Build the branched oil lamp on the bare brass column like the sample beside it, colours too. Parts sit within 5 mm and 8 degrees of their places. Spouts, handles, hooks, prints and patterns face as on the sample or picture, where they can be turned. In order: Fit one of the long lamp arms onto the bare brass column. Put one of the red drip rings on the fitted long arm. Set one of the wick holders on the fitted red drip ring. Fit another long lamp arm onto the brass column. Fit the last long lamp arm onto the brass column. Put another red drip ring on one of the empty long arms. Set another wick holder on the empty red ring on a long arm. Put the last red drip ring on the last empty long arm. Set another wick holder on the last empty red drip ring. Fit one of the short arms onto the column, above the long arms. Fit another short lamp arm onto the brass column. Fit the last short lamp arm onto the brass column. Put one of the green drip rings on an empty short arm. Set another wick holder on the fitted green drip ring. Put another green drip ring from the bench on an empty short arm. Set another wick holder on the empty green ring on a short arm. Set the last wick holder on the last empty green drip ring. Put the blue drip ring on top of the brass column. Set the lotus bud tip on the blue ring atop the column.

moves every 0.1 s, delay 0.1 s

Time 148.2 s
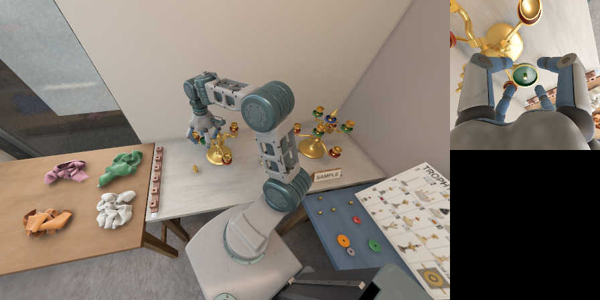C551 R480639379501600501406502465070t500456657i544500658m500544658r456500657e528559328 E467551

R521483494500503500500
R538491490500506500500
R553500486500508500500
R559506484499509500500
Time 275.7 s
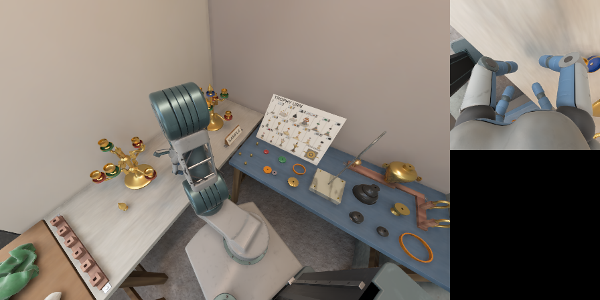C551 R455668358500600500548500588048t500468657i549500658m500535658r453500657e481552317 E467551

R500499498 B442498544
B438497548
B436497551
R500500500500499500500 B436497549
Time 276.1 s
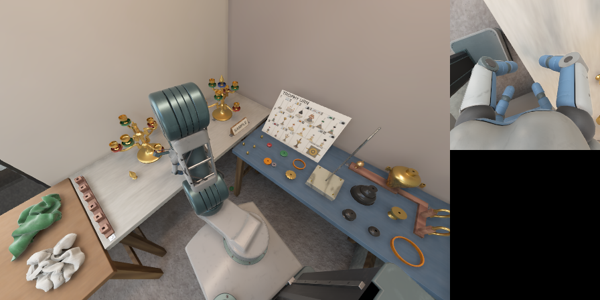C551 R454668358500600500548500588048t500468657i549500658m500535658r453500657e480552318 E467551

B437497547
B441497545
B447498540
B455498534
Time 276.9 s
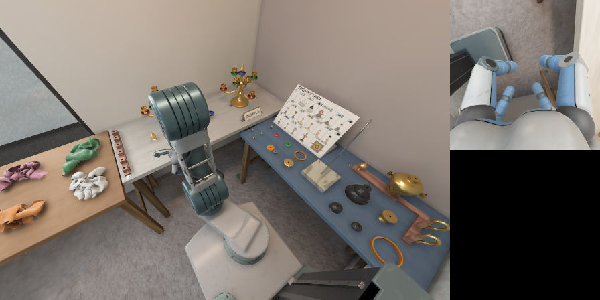C551 R454668358500600500547500588048t500468657i549500658m500535658r453500657e480552316 E467551

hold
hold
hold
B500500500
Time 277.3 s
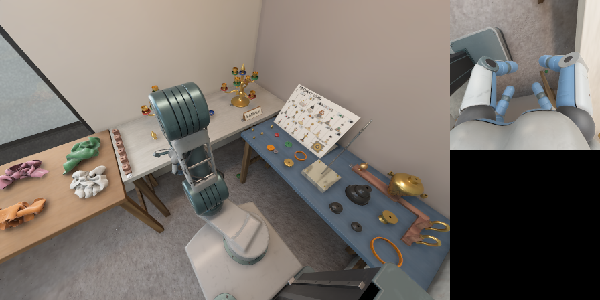C551 R454668358500600500547500588048t500468657i549500658m500535658r453500657e481552315 E467551

R500501500
R500504500e500504500
R500507500e500508500
R500511500e500511499
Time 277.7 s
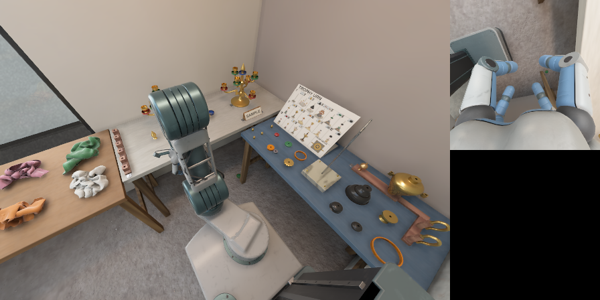C551 R454669358500600500547500588048t500468657i549500658m500535658r453500657e481551315 E467551

R500514500e500514499
R500517500e501518499
R500519500e501520499
R500522500e500521501
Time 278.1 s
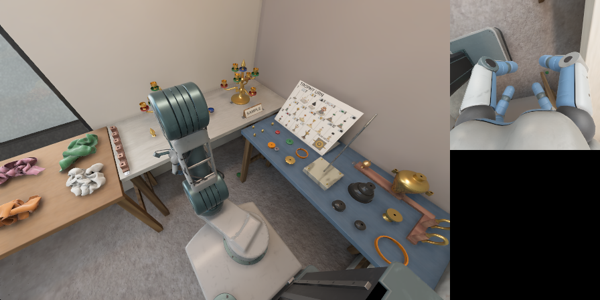C551 R454668358500600500547500588048t500468657i549500658m500535658r453500657e481551315 E467551

R500525500e498522503
R500526500e498522503
R500523500e499522501
R500522500e500521501
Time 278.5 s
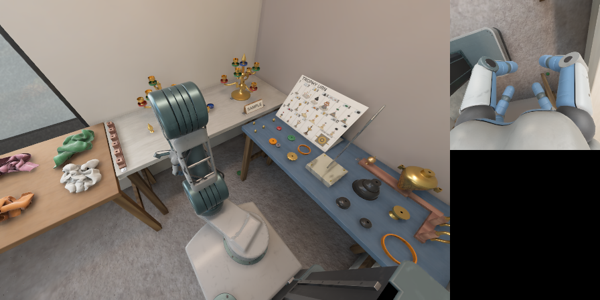C551 R454670358500600500547500588048t500468657i549500658m500535658r453500657e480551316 E467551

R500521500e500521500
R500521500e500521500
R500519500e501521499
R500520500e501521499
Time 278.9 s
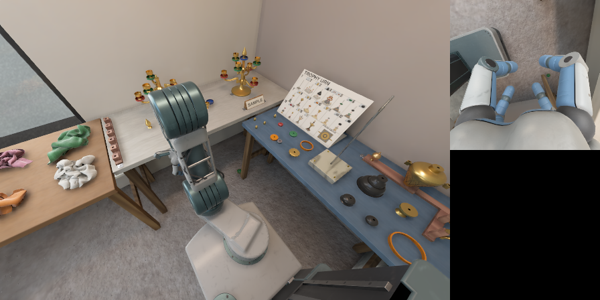C551 R454670358500600500547500588048t500468657i549500658m500535658r453500657e480551316 E467551

R501521501e500521500
R500521500e500521500
R500521500e500521500
R500521500e500521500
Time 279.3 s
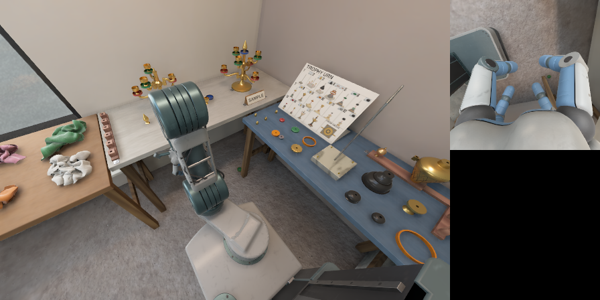C551 R454670358500600500547500588048t500468657i549500658m500535658r453500657e480551316 E467551

R500520500e500521499
R500521500e500521500
R500521500e500521500
R500521500e500521500
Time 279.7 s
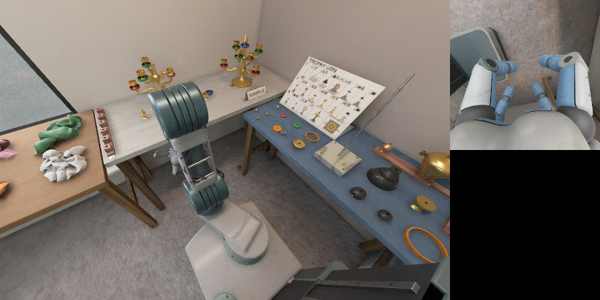C551 R454670358500600500547500588048t500468657i549500658m500535658r453500657e480551316 E467551

R500520500e500521499
R500522500e500521500
R500521500e500521500
R500520500e500521500
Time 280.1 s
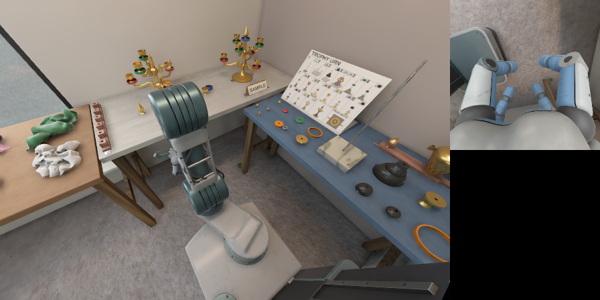C551 R454670358500600500547500588048t500468657i549500658m500535658r453500657e480551316 E467551

R500519500e501520499
R500521500e500521500
R501521500e500521500
R500522500e500521500
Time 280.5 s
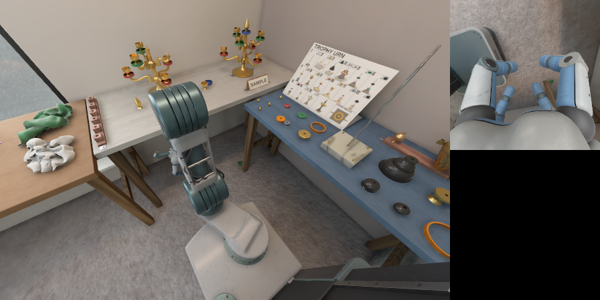C551 R454670358500600500547500588048t500468657i549500658m500535658r453500657e480551316 E467551

R500522500e500521500
R500521500e500521499
R500520500e501521499
R500521500e500521500
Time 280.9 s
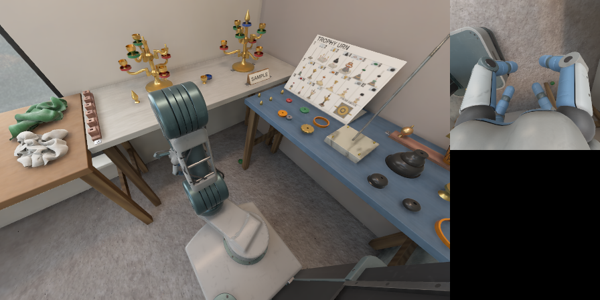C551 R454670358500600500547500588048t500468657i549500658m500535658r453500657e480551316 E467551

R500521500e500521500
R500520500e500521499
R500522500e500521500
R500522500e500521501
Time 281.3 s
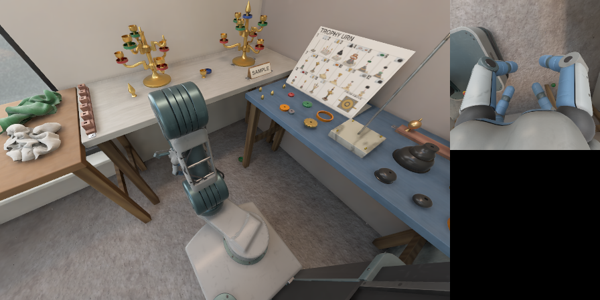C551 R454670358500600500547500588048t500468657i549500658m500535658r453500657e480551316 E467551

R500520500e501521500
R500520500e500521499
R500521500e500521500
R500521500e500521500
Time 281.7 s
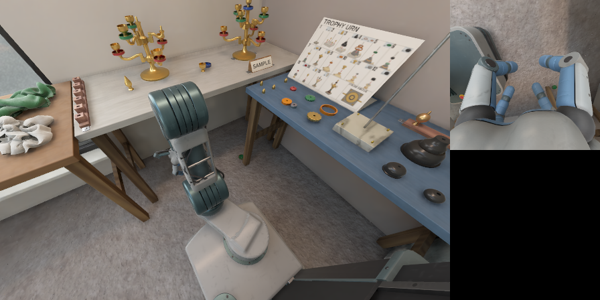C551 R454670358500600500547500588048t500468657i549500658m500535658r453500657e480551316 E467551

R501518500e501520498
R500515500e502519496
R500511500e502515497
R500508500e501510498
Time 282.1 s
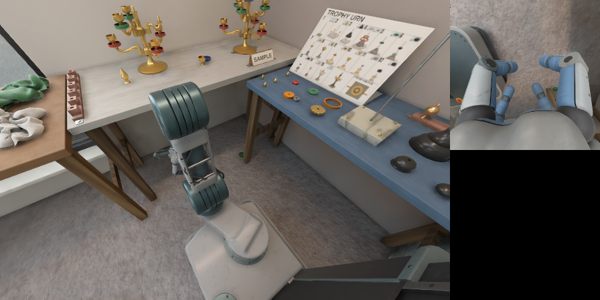C551 R454669358500600500547500588048t500468657i549500658m500535658r453500657e481551315 E467551

R500505500e500505500
hold
hold
hold
R500503500
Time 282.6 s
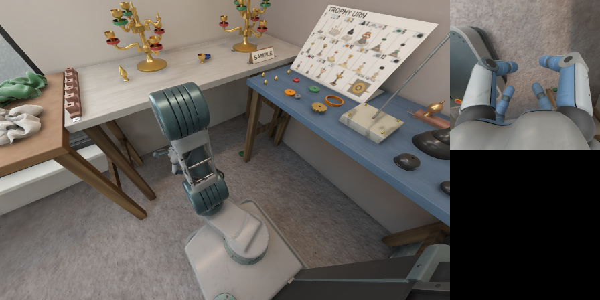C551 R454668358500600500547500588048t500468657i549500658m500535658r453500657e481552314 E467551

R500508500e500507500
R500514500e501515499
R500519500e501520499
R500523500e499521502
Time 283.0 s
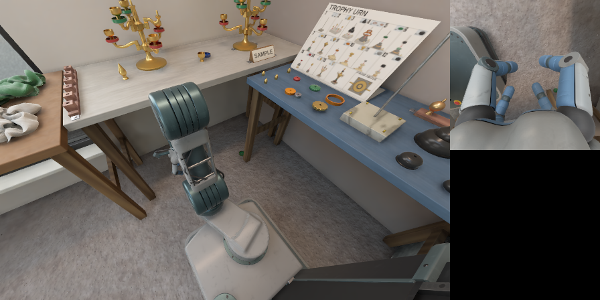C551 R454669358500600500547500588048t500468657i549500658m500535658r453500657e481552315 E467551

R500527500e497522504
R500524500e498522502
R500521500e500521500
R500520500e500521500
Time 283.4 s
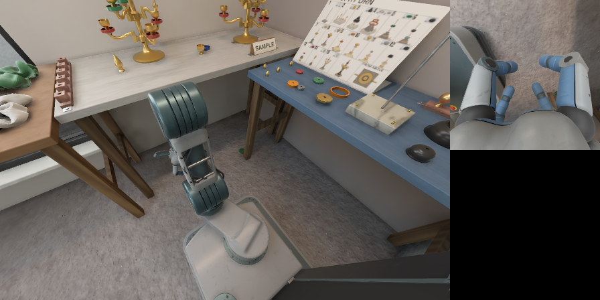C551 R454670358500600500547500588048t500468657i549500658m500535658r453500657e480552316 E467551

R500522500e500521501
R500522500e500521500
R501521500e500521500
R500519500e501520499
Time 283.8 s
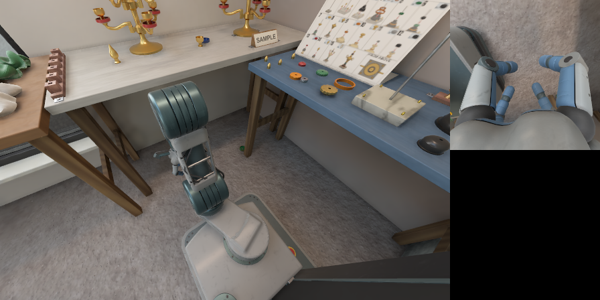C551 R454670358500600500547500588048t500468657i549500658m500535658r453500657e480552316 E467551

R500520500e500521500
R500520500e500521500
R500520500e500521500
R500520500e500521500
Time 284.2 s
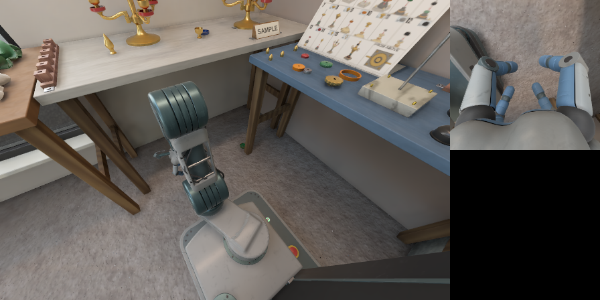C551 R454670358500600500547500588048t500468657i549500658m500535658r453500657e480552316 E467551

R500521500e500521500
R500519500e501521499
R500515500e503520495
R500509501e502513496
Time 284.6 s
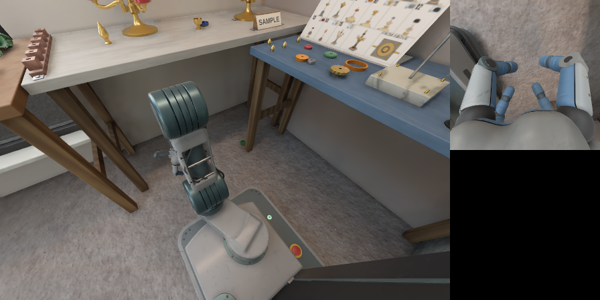C551 R454670358500600500547500588048t500468657i549500658m500535658r453500657e480552316 E467551

hold
R500500500
hold
hold
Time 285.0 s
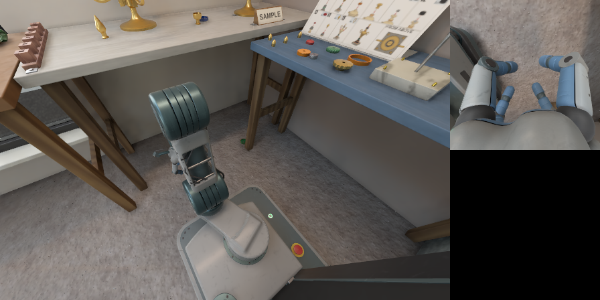C551 R454668358500600500547500588048t500468657i549500658m500535658r453500657e481552314 E467551

hold
Rt500494502i505500501m500506502r495500502
Rt500479505i518500503m500523505r484500503
Rt500457504i528500503m500538504r469500503
Rt500453499i536500499m500548498r466500500
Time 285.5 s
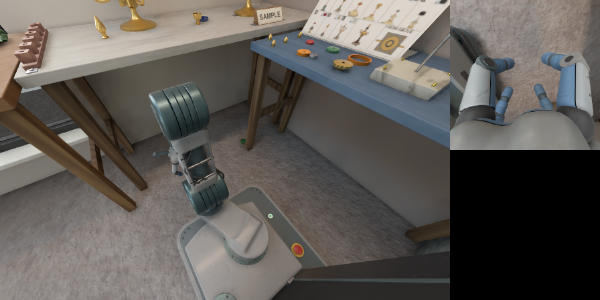C551 R454668358500600500547500588077t500453662i560500660m500548661r443500660e481552314 E467551

Rt500467496i525500498r470500497
Rt500482495i516500497m500522495r481500496
Rt500491497i508500498m500511497
Rm500505499r496500499
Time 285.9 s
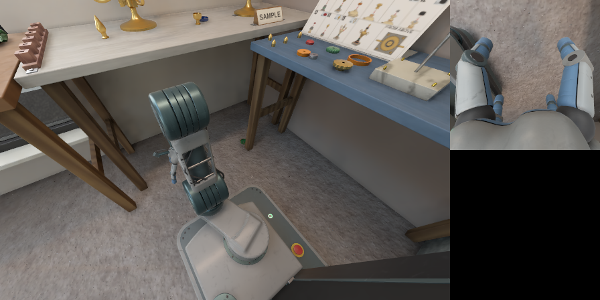C551 R454668358500600500547500588161t500410658i590500659m500590658r409500658e481552314 E467551

Rt500501500i498500499m500497500r503500500
R504504503500501500500t500512500i489500500m500488500r512500500
R510510508500502500500t500512500i489500500r512500500
R518518514500504500500t500511499i489500499m500490499r511500499
